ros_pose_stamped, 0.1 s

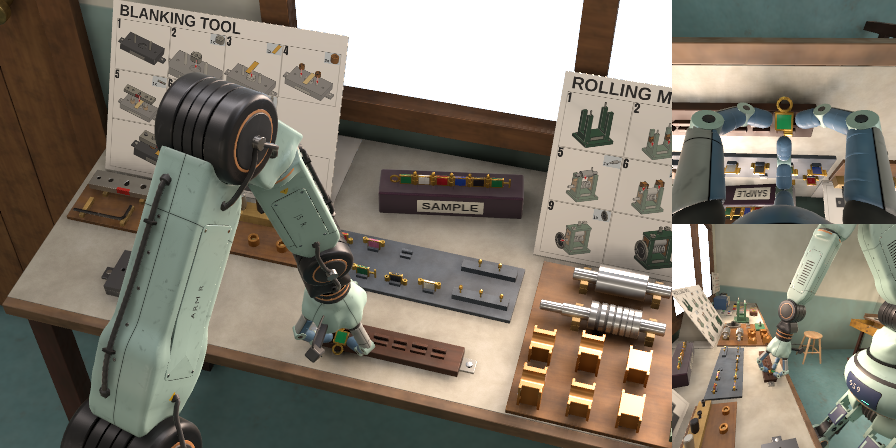R 375 -155 818, 19 -4 -98, 60 79 8, 29, tips 0 -23 133, 19 12 132, -20 11 132. Camera -641 -396 2171, 67 16 -73, 18 -98 -5
pose: {position: {x: 0.3747, y: -0.1546, z: 0.8185}, orientation: {x: 0.320, y: 0.942, z: 0.011, w: 0.097}}
gripper: {position: 0.0293}
thumb: {thumb_x: 0.0000, thumb_y: -0.0227, thumb_z: 0.1329}
index: {index_x: 0.0194, index_y: 0.0116, index_z: 0.1323}
middle: {middle_x: -0.0197, middle_y: 0.0115, middle_z: 0.1323}

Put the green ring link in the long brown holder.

pose: {position: {x: 0.3748, y: -0.1547, z: 0.8186}, orientation: {x: 0.320, y: 0.942, z: 0.010, w: 0.098}}
gripper: {position: 0.0205}
thumb: {thumb_x: 0.0000, thumb_y: -0.0176, thumb_z: 0.1324}
index: {index_x: 0.0154, index_y: 0.0086, index_z: 0.1323}
middle: {middle_x: -0.0157, middle_y: 0.0095, middle_z: 0.1323}
